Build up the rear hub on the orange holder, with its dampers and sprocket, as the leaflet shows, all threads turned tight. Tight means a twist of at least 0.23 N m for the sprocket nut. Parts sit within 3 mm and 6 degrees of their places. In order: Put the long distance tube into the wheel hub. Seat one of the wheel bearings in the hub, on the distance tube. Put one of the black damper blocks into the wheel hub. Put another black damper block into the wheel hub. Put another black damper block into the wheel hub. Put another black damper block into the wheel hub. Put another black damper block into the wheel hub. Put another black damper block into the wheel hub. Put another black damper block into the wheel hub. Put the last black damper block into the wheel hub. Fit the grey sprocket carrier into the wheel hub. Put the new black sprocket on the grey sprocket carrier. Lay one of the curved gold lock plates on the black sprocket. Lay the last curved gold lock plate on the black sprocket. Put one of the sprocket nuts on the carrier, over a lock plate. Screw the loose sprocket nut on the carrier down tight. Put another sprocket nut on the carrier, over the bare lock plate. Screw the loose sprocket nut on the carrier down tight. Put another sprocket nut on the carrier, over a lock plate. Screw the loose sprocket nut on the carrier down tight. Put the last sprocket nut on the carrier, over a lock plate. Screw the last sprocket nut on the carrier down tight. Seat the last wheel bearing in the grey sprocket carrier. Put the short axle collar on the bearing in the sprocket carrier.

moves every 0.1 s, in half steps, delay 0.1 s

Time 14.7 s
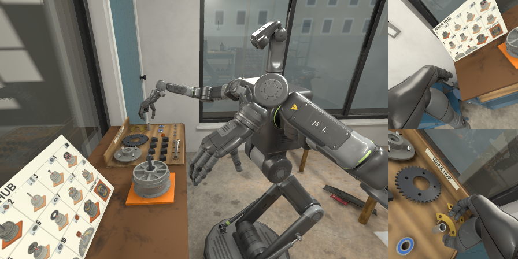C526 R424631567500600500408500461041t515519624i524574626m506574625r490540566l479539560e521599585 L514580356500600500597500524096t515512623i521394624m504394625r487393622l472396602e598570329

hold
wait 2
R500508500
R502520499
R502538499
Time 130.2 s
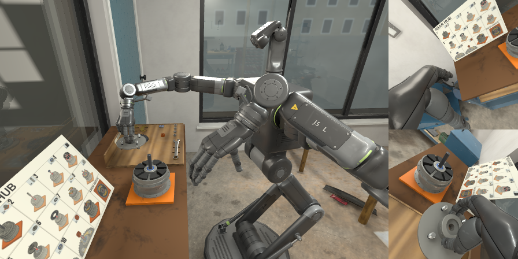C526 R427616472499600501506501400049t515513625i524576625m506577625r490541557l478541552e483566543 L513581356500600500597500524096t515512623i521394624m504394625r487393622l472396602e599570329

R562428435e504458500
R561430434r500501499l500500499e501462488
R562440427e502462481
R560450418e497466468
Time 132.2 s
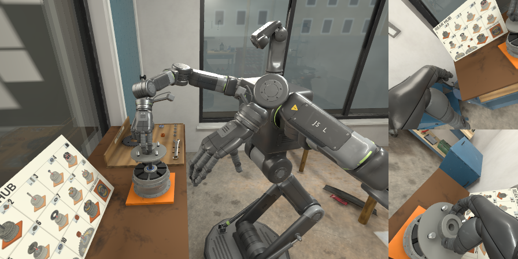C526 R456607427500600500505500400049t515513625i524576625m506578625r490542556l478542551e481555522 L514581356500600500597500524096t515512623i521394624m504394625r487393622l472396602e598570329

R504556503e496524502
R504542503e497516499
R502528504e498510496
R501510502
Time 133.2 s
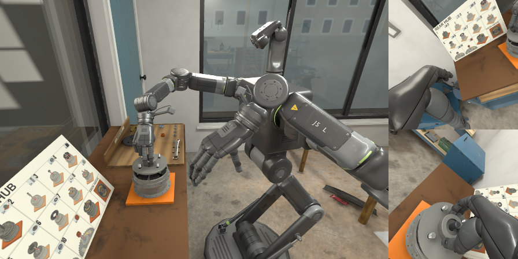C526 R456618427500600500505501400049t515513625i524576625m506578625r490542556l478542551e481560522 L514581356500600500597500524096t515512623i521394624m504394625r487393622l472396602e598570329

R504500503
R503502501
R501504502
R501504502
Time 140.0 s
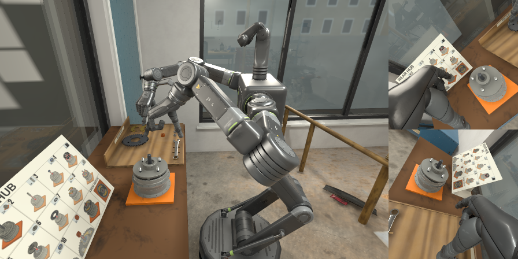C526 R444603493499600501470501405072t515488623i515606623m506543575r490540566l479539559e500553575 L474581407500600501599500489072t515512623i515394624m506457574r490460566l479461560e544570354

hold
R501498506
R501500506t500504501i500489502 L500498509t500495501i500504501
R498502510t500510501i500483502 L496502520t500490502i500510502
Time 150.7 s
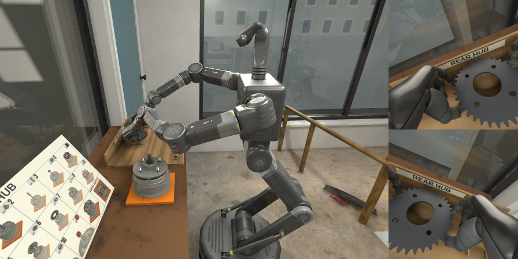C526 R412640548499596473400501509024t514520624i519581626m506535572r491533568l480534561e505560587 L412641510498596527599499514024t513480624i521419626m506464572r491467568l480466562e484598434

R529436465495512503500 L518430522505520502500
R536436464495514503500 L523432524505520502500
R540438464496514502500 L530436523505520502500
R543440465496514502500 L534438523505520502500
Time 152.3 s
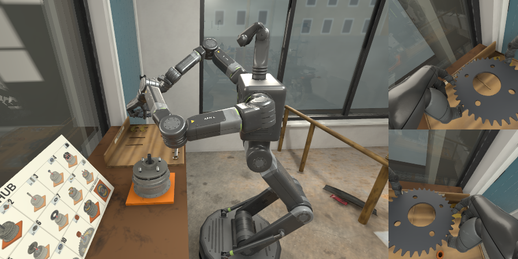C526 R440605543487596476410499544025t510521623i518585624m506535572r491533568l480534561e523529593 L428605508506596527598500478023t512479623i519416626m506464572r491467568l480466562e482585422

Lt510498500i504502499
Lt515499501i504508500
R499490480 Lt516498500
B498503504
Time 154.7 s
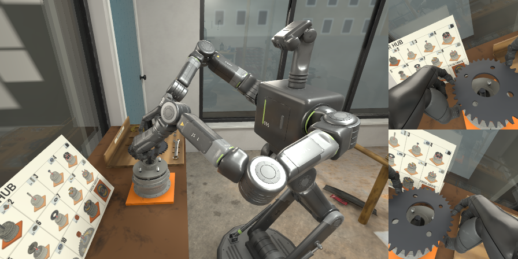C526 R455605447498596473400499504026t513517624i518581625m506535572r491533568l480534561e511529527 L457604411495596527598500518022t510477622i519416625m506464572r491467568l480466562e541585354

R505492479 L504494525
R509496478 L507498523
R510502475 L508504521
R510512470 L509516518505502502500
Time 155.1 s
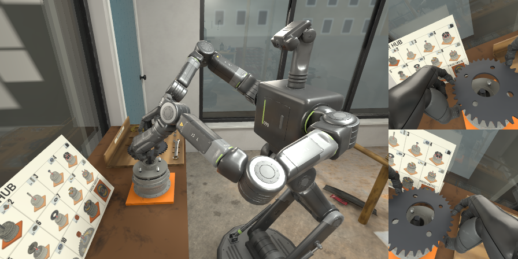C526 R455606447498596472400499505026t513517624i518581625m506535572r491533568l480534561e511530527 L457605411495596527598500518022t510477622i519416625m506464572r491467568l480466562e542586353

R509520469498494501500 L508524516
R508524471 L508528516
R507526474496494502500 L508528521504502503500
R508528476496494502500 L507528523
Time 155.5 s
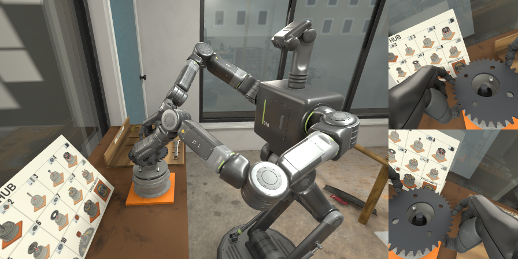C526 R455611446498596473400499503026t513517624i518581625m506535572r491533568l480534561e508533524 L458611409495596528598500519022t510477622i519416625m506464572r491467568l480466562e543590352

R509524478 L506524526
R509514478 L506516526505502502500
R507504479 L506508526
L505498524
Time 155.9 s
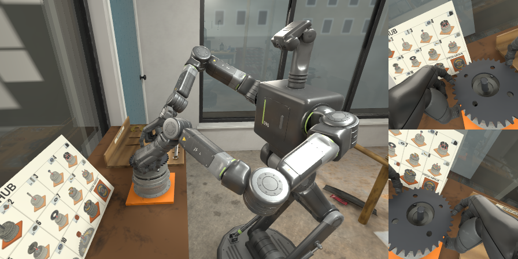C526 R455617446498596474400499503027t512517624i518581625m506535572r491533568l480534561e507536524 L458617409494596528598500521022t510477622i519416625m506464572r491467568l480466562e545593352

R509492478
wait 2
R507490479
R509492478 L505492527
R509494478 L506494526
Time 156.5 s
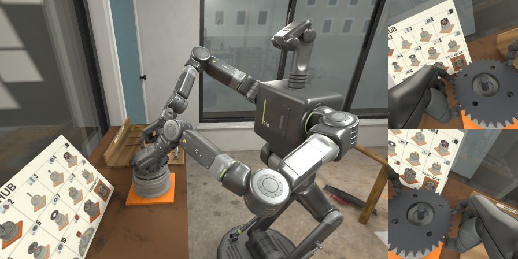C526 R455618445498596474400499502027t513517624i518581625m506535572r491533568l480534561e506536524 L458618409494596528598500521022t510477622i519416625m506464572r491467568l480466562e545593352

L506496526
R509492478 L506496526
R509494478 L505498527
R509498478 L505500527
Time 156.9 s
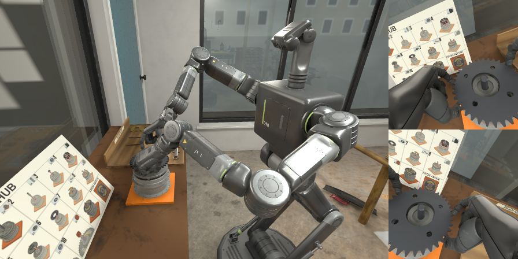C526 R455618445498596474400499502027t512517624i518581625m506535572r491533568l480534561e506536524 L458619409494596528598500521022t510477622i519416625m506464572r491467568l480466562e545594352

R509502478 L505502527
R509504478 L505502527
R509504478 L505504527
R509502478 L505504527
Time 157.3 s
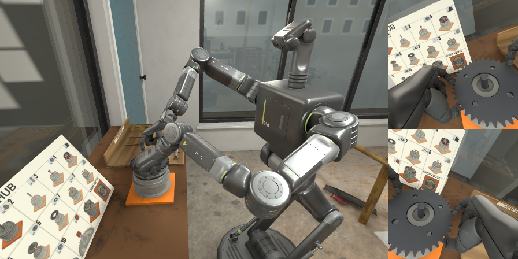C526 R455621445498596474400499502027t512517624i518581625m506535572r491533568l480534561e505538523 L458621409494596528598500521022t510477622i519416625m506464572r491467568l480466562e545595352

R509502478 L506504526
R509502478 L506504526
R509504478 L505504527
R509504478 L505504527
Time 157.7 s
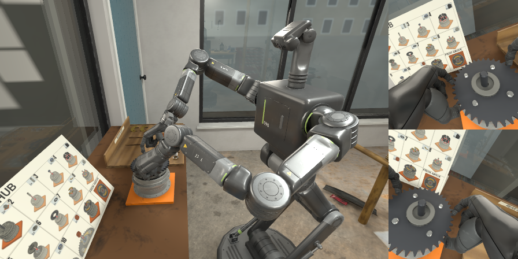C526 R455623445498596474400499502027t512517624i518581625m506535572r491533568l480534561e505539523 L458623409494596528598500521022t510477622i519416625m506464572r491467568l480466562e546597352

R509502478 L505504527
R507500479 L505504527
R509498478
R509496478
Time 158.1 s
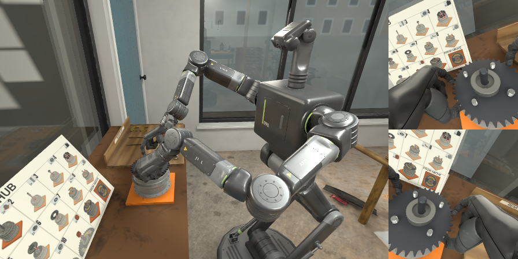C526 R455625445498596473400499502027t513517624i518581624m506535572r491533568l480534561e504540523 L458625409494596528598500521022t510477622i519416625m506464572r491467568l480466562e546598352

hold
hold
R505492493t502502500i502497500e499510512 L505492511t505498500i501503500
R505484506t500501500i500499500e502518530 L507484496t501500500i500501500l501500500
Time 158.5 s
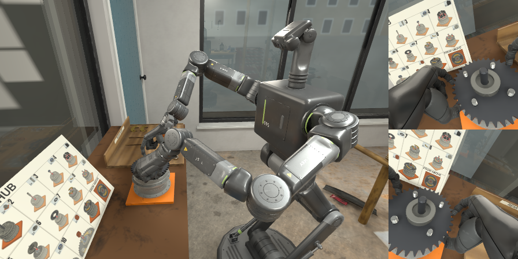C526 R455625446498596473400499502026t513517624i518581625m506535572r491533568l480534561e504541524 L458625409494596529598500521022t510477622i519416625m506464572r491467568l480466562e546598351

R504460516t500499500i500501500e508520547 L505460488t500501500i500499500l500499500
R503432519e514516554 L505430484501502502500l500500501
R503414514t501496500i499500500m500503501r500502499l500501500e516502541 L505412488t500504500i499500500m500498501r500499500l500499500
R503408505i498499500m500505501r500503499 L504406494t502507501i497502500m500496502r500498500l500497499
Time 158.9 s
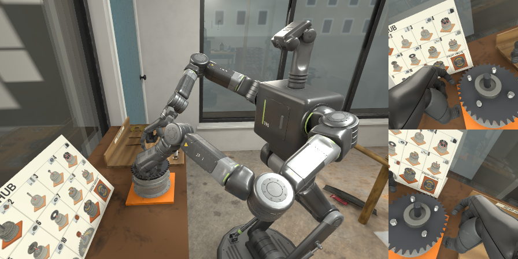C526 R455614449498596472400499501028t513516624i518581624m506536572r491534568l480534561e506544533 L459614407493595530598501519024t511478622i519415625m506464572r491467568l480466562e546592349

R500422500t502497500i498499501m500505501r500503501l499503498 L501424497t503507502i497503501m501495501r500496498l500498499
R501446497i498499501m500504502r499504498 L501446497t503505501i497504500m501495501r500497500l500498500
R502474499m500503502r499503499l500502500 L502474499t502503501r500496498
R502488499m500502501r499503499l500501500 L502486499m500498501l500499500
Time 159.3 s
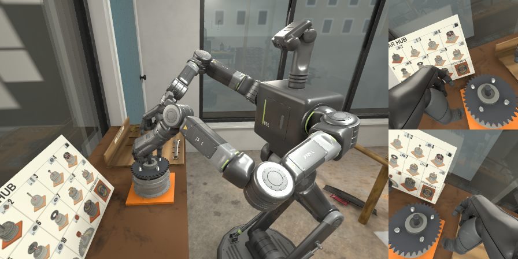C526 R455602449498596472400499501033t515513624i516580625m506542574r490538566l479537560e509540535 L459603406494595530598500519032t514486624i515420625m506458574r491463567l479463561e544586350

Rl500501500 Lr499497499l500499500
Rr500501500l500501500 Lt501500500
Rl500501500 Ll500499499
Rt500499500i500502500
Rt500494501i501508501m500501511
Rt500485501i504517501m499513534
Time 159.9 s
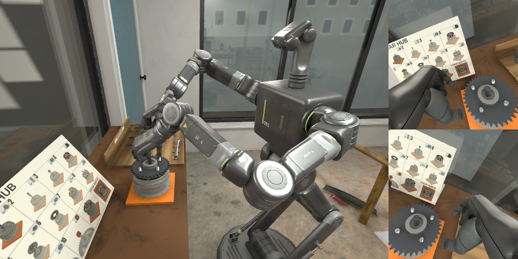C526 R455602449498596472400499501035t515513624i516581626m506543575r490540566l479539560e509540535 L459602406494595530598500519033t515486624i515420625m506457574r490460566l479461560e544586350

Rt500479499i506520499m499542546
Rt501482498i506516498m501555537
Ri504509498m501545516
Rm501526502
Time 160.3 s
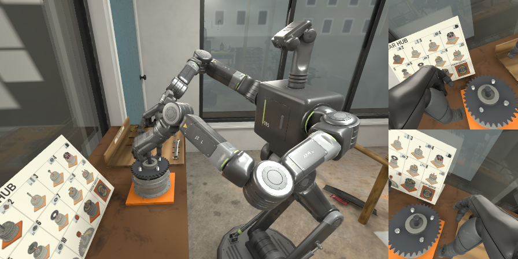C526 R455602449499596472400499501092t515491624i522605625m506590626r490540566l479539560e509540535 L459602406494595530598500519033t515486624i515420625m506457574r490460566l479461560e544586350

Ri501501500
Rt500499500
B500496503
B501485510
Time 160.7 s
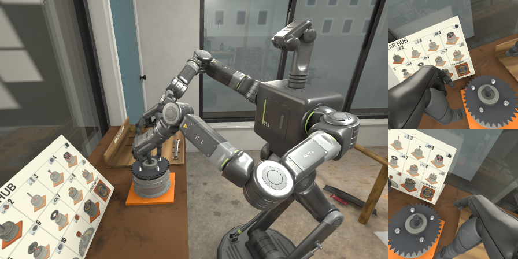C526 R455602449499596472400499501096t515488623i523606624m506606626r490540566l479539560e508540535 L459602406494595530598500519033t515486624i515420625m506457574r490460566l479461560e544586350

B501471520
B502460527
B502458528
B502464523
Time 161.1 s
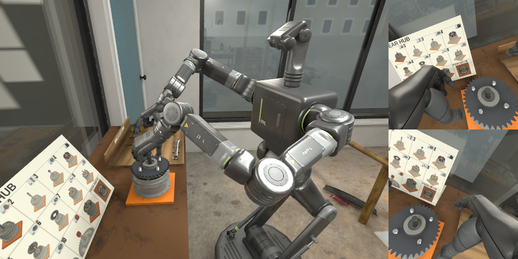C526 R452602450500596472400499496096t515487623i524606624m506606626r490540566l479539560e501540540 L458602408492595530597500524033t515486624i515420625m506457574r490460566l479461560e545586357

B501478514
hold
hold
hold
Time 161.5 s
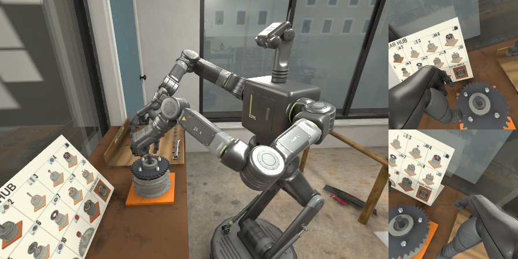C526 R448603455501596472400499491096t515487623i524606624m506606626r490540566l479539560e493540544 L456602413491595529596500528033t515486624i515420625m506457574r490460566l479461560e547587364

hold
hold
hold
hold
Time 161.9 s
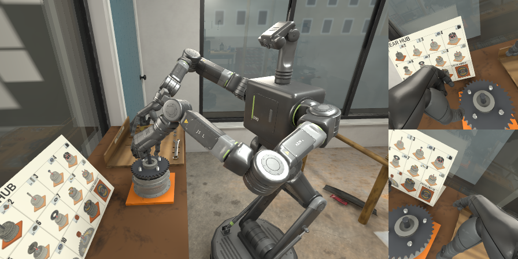C526 R448602454501596472400499491096t515487623i524606624m506606626r490540566l479539560e494540545 L456602412491595529596500528033t515486624i515420625m506457574r490460566l479461560e546586364

hold
L504498496
hold
R501498502t500503501i500494501m500497500 L504498500
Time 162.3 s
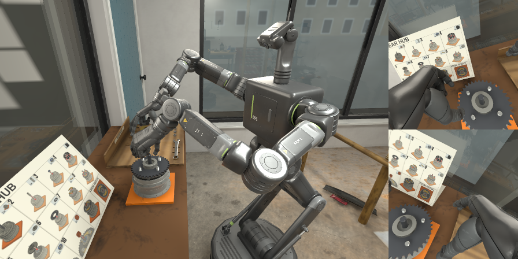C526 R448602454501596472400499491096t515487623i524606624m506606626r490540566l479539560e494540545 L456602412491595529596500528033t515486624i515420625m506457574r490460566l479461560e546586364

R489506505t500509501i500489501m500492499 L511496495
R478514513t500512502i500486501m500489500 L524492486
R463524539503504501500t499511500i500488500m500488500 L541486470497500499500
R458530568504508503500t499511500i500489500m500488500 L558482460497498499500
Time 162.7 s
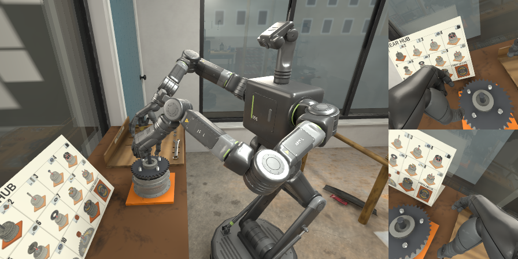C526 R445605456501596472400499492082t516498625i523592626m506597625r490540566l479539560e493542546 L459602410491595529596501528033t515486624i515420625m506457574r490460566l479461560e549587361

R463532595508514503500t500510500i500489500m500488500 L570480452495498498500
R470530614511518504500t500512500i500488500m500488500e516540563 L579478447492498497500
R473528621513520504500t500511500i500488500m500488500e522538565 L585476442492498497500
R474530623513522504500t500509500i500488500m500488500e523546564 L587476441491496496500
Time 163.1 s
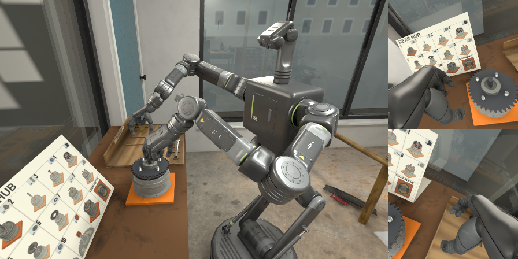C526 R437611475497597478400497501053t515512625i523577626m506581625r490540566l479539560e496550559 L473598400491597525595501530033t515486624i515420625m506457574r490460566l479461560e560586351

R473528621515522504500t500509500i500488500m500488500 L588476440491496496500
R474526618514522502500t500510500i500494500m500488500 L587474441491498496500
R473528621514522502500t500511500i500496500m500495500 L589476437491498496500
R473528621514524502500t500501500i500498500 L589476437488496495500
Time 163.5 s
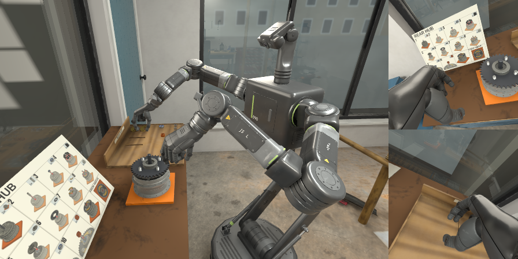C526 R431617500492599488401494516027t515523625i523565626m506566625r490540566l479539560e502557570 L490594389493598518595501532033t515486624i515420625m506457574r490460566l479461560e574583342

R475528620514522502500t501506498i500495499m500496499r500500499l500500499 L588476440488496495500e578476468
R473528621516522501500t500503500i500499500m500498500r500501500l501500500e521528532 L587474441491498496500e583476469
R473528621515522499500t501508499i500497499m500497499r500500499l500500499e520526526 L588474438491498496500e588478474
R474528618515522499500t501515496i499494498m500495498r500500497l500500498e521528523 L588478438490496494500e590478479
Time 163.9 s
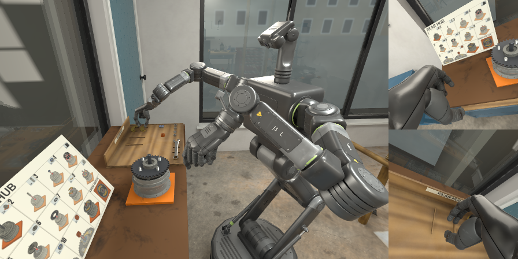C526 R425624525491600499405492530019t515529624i523562625m506563625r490540566l479539559e506562576 L508589376495599511594501534033t515486624i515420625m506457574r490460566l479461560e591579336

R473526619513522500500t500501500i500501500m500499500r500500501l500500501e515524517 L588476438490496494500e591478485
R473528619513522500500t499495501i500504501m500502501r500500501l500500501 L585476442491496496500
R472530622514522497500i501505501 L585476442491498496500
R473528616514520497500 L579478444492498497500
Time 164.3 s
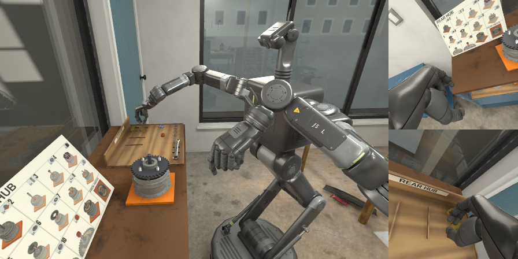C526 R419630550493599510411489544015t515532624i523562625m506562625r490540566l478539560e509566579 L525585364498600504593501537033t515486624i515420625m506457574r490460566l479461560e610575334

R475534606511516499500 L574480447494498496500
R479540591507510501500 L564484454496498497500
R486542556504506500500 L547486465
R494536523 L533490477
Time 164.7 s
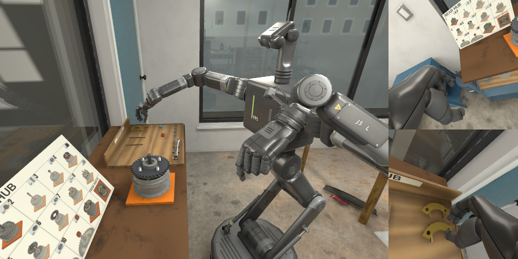C526 R414637571495599517415487552018t515530624i524563625m506563625r490540566l478539560e508569578 L539581354499600500592501538033t515486624i515420625m506457574r490460566l479461560e627572337

R498522501 L516494487
hold
hold
hold
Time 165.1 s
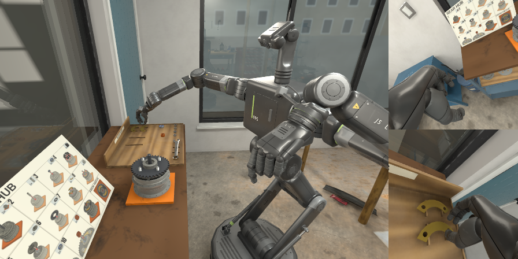C526 R414641572496598517416487552018t515530624i524563625m506563625r490540566l478539560e507570578 L543580352499600501592500538033t515486624i515420625m506457574r490460566l479461560e630571337

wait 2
L499500498
R498498501
L497502499
L499500498
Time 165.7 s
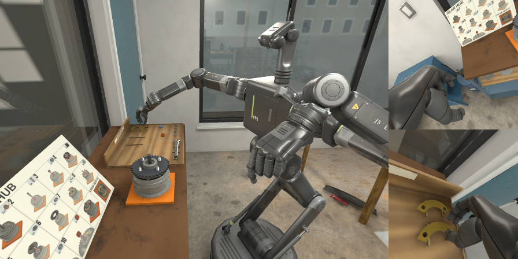C526 R414641572496598517416487552018t515530624i524563625m506563625r490540566l478539560e507570578 L542580352500600501592500538033t515486624i515420625m506457574r490460566l479461560e629571337

hold
hold
R501506497
R501514497500502500500
R500524500
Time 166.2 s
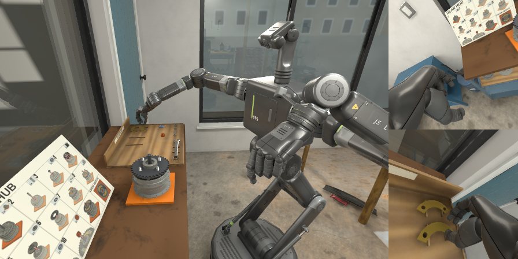C526 R414642572496598517416487552018t515530624i524563625m506563625r490540566l478539560e506571577 L542580352500600501592500538033t515486624i515420625m506457574r490460566l479461560e629571337

R500528500
R500526500 L500500500
R499518498
R500510500
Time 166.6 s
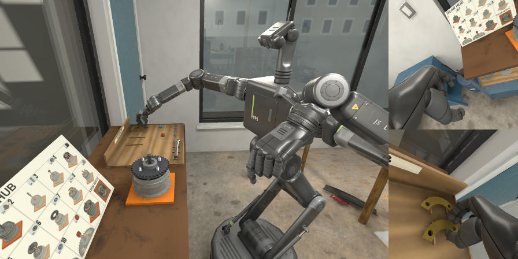C526 R414648572496598517416487553018t515530624i524563625m506563625r490540566l478539560e505572576 L542581352500600500592500538033t515486624i515420625m506457574r490460566l479461560e629571337

hold
hold
Rt500504500i500496500m500496500
hold
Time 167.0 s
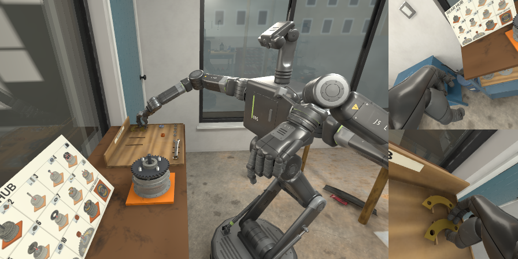C526 R414648572496598517416487553017t515531624i524563625m506563625r490540566l478539560e505572576 L542581352500600501592500538033t515486624i515420625m506457574r490460566l479461560e629571337

Rt500504500i500496500m500496500
Rt500504500i500495500m500496500
Rt500499500i500495500m500496500
Ri499494500m500496500
